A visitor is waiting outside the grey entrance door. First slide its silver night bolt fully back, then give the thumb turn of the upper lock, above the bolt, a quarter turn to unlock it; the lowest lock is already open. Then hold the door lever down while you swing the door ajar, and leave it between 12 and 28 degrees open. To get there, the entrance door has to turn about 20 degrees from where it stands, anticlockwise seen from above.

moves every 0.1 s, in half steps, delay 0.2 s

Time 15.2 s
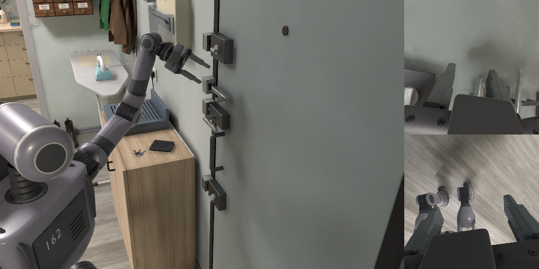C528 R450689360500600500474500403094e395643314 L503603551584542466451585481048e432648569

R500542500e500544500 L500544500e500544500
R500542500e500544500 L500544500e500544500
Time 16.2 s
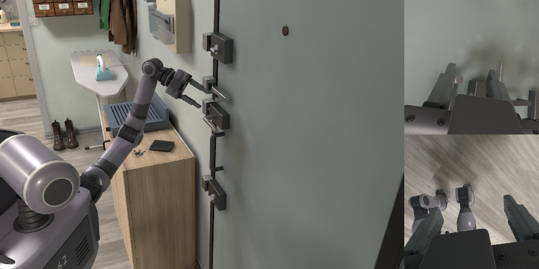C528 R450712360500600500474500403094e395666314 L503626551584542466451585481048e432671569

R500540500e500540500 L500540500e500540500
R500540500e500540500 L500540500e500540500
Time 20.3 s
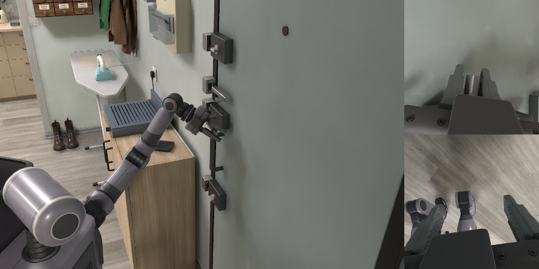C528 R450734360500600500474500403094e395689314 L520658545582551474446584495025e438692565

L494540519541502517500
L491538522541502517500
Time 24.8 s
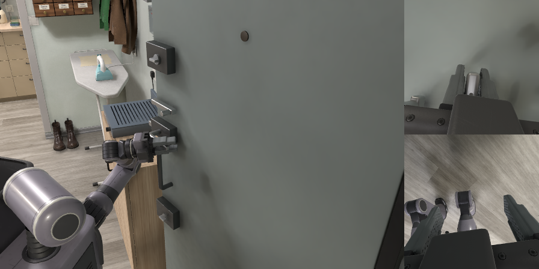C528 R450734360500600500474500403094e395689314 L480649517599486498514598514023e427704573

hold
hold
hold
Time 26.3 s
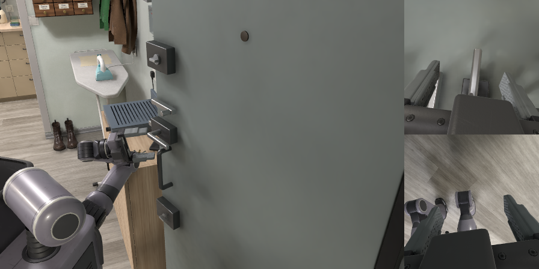C528 R450733360500600500474500403094e395689314 L458649518599485498515598515094e426701572

hold
hold
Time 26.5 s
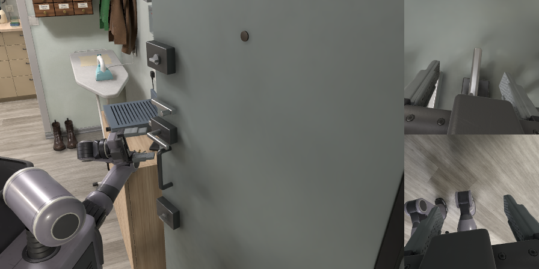C528 R450734360500600500474500403094e395689314 L458649518599485498515598515094e426701572

hold
hold
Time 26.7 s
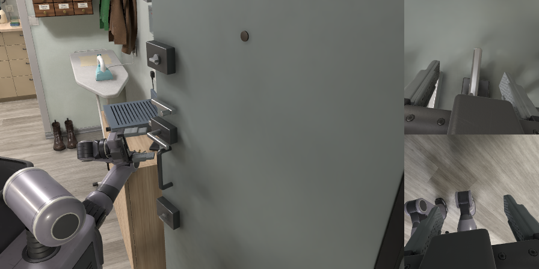C528 R450734360500600500474500403094e395689314 L458649518599485498515598515094e426701572

hold
hold
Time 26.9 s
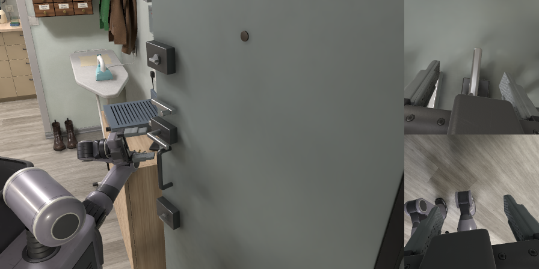C528 R450734360500600500474500403094e395689314 L458649518599485498515598515094e426701572

hold
hold
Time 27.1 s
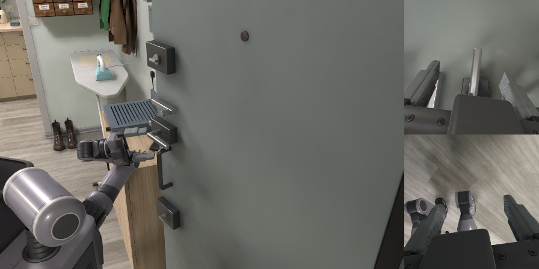C528 R450734360500600500474500403094e395689314 L458649518599485498515598515094e426701572

hold
hold
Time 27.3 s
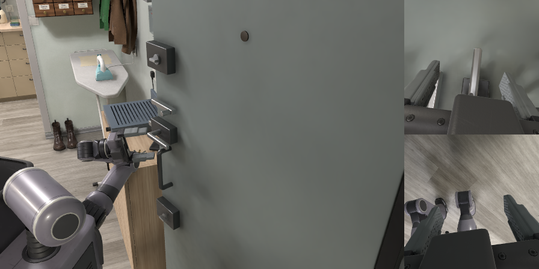C528 R450734360500600500474500403094e395689314 L458649518599485498515598515094e426701572

hold
hold
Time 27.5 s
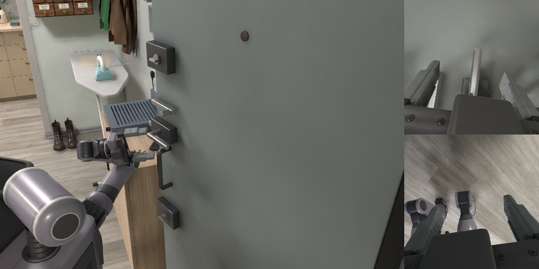C528 R450734360500600500474500403094e395689314 L458649518599485498515598515094e426701572

hold
hold
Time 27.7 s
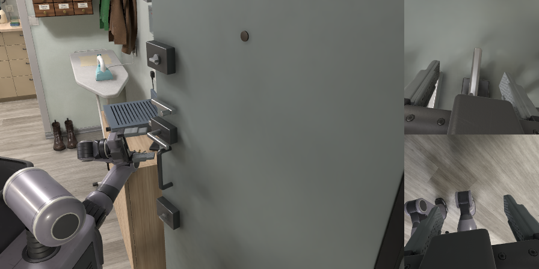C528 R450734360500600500474500403094e395689314 L458649518599485498515598515094e426701572

done
